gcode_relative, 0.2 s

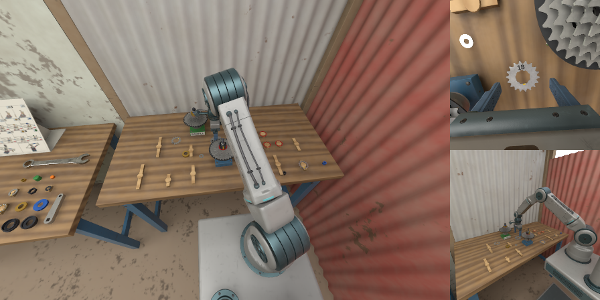R 637 118 58, 0 0 -100, 100 -4 0, 89. Base. Head -7 52. Camera -2 141 731, 61 -7 -79, -12 -99 0

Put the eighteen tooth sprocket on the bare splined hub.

G91 G1 X-5.8 Y-1.3 Z-11.6 A0.0 B0.0 C3.2 S88.6
